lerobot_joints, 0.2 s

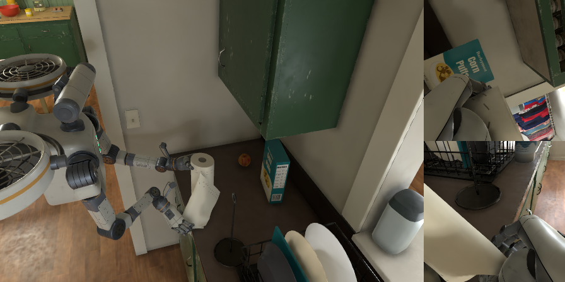R joints 6 7 -50 81 -43 -84 154, 424 -105 937, 65 7 -76, 11 -99 -1, 30, tips 15 22 124, 21 66 125, 4 69 125, -12 71 122, -28 90 109. L joints 8 14 -27 84 3 19 117, 517 14 1181, 37 -87 33, -93 -37 4, 90, tips 14 7 123, 20 -101 126, 3 -95 127, -12 -96 123, -29 -105 101. Torso joints 807. Camera 249 -1013 2107, 23 76 -60, 96 -29 1
{"right_j1.pos": 6.5, "right_j2.pos": 6.7, "right_j3.pos": -49.6, "right_j4.pos": 80.7, "right_j5.pos": -43.4, "right_j6.pos": -84.3, "right_j7.pos": 153.6, "right_grip.pos": 32, "right_thumb_x.pos": 15.1, "right_thumb_y.pos": 22.0, "right_thumb_z.pos": 124.2, "right_index_x.pos": 21.1, "right_index_y.pos": 65.6, "right_index_z.pos": 125.2, "right_middle_x.pos": 4.5, "right_middle_y.pos": 69.0, "right_middle_z.pos": 125.2, "right_ring_x.pos": -12.3, "right_ring_y.pos": 71.4, "right_ring_z.pos": 121.8, "right_little_x.pos": -27.6, "right_little_y.pos": 90.4, "right_little_z.pos": 108.8, "left_j1.pos": 7.8, "left_j2.pos": 14.1, "left_j3.pos": -27.1, "left_j4.pos": 84.5, "left_j5.pos": 3.2, "left_j6.pos": 18.9, "left_j7.pos": 116.9, "left_grip.pos": 94, "left_thumb_x.pos": 13.9, "left_thumb_y.pos": 7.2, "left_thumb_z.pos": 123.4, "left_index_x.pos": 20.2, "left_index_y.pos": -101.2, "left_index_z.pos": 125.6, "left_middle_x.pos": 3.4, "left_middle_y.pos": -95.2, "left_middle_z.pos": 126.8, "left_ring_x.pos": -12.5, "left_ring_y.pos": -96.4, "left_ring_z.pos": 122.9, "left_little_x.pos": -28.7, "left_little_y.pos": -105.5, "left_little_z.pos": 101.1, "t1.pos": 807.2}

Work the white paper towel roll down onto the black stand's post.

{"right_j1.pos": 6.4, "right_j2.pos": 6.7, "right_j3.pos": -49.6, "right_j4.pos": 80.7, "right_j5.pos": -43.4, "right_j6.pos": -84.4, "right_j7.pos": 153.6, "right_grip.pos": 24, "right_thumb_x.pos": 15.1, "right_thumb_y.pos": 25.5, "right_thumb_z.pos": 124.2, "right_index_x.pos": 21.1, "right_index_y.pos": 60.6, "right_index_z.pos": 125.2, "right_middle_x.pos": 3.9, "right_middle_y.pos": 64.0, "right_middle_z.pos": 125.2, "right_ring_x.pos": -12.3, "right_ring_y.pos": 66.4, "right_ring_z.pos": 121.8, "right_little_x.pos": -27.5, "right_little_y.pos": 90.5, "right_little_z.pos": 108.9, "left_j1.pos": 7.8, "left_j2.pos": 14.1, "left_j3.pos": -27.1, "left_j4.pos": 84.6, "left_j5.pos": 3.2, "left_j6.pos": 18.8, "left_j7.pos": 116.9, "left_grip.pos": 79, "left_thumb_x.pos": 14.8, "left_thumb_y.pos": -13.7, "left_thumb_z.pos": 125.4, "left_index_x.pos": 19.5, "left_index_y.pos": -92.3, "left_index_z.pos": 127.7, "left_middle_x.pos": 3.8, "left_middle_y.pos": -81.2, "left_middle_z.pos": 126.4, "left_ring_x.pos": -12.1, "left_ring_y.pos": -94.6, "left_ring_z.pos": 123.0, "left_little_x.pos": -28.7, "left_little_y.pos": -105.6, "left_little_z.pos": 101.0, "t1.pos": 807.3}
